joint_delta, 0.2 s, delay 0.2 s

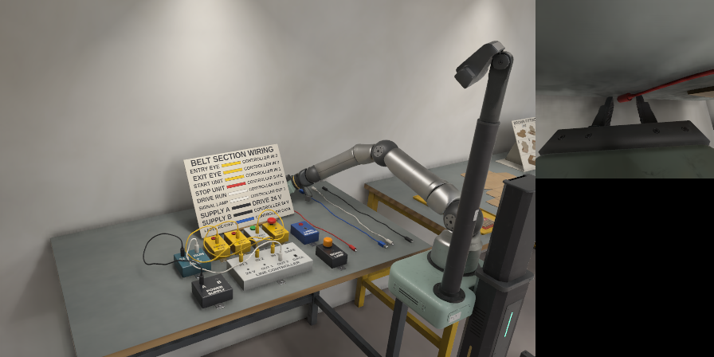R joints 3 70 22 59 62 19 79, 845 217 17, 61 57 -56, -68 73 0, 40. Torso joints 515. Base. Camera -738 1179 882, 79 -47 -39, -50 -87 3

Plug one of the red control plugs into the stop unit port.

R500500500500500500500476 B500500500
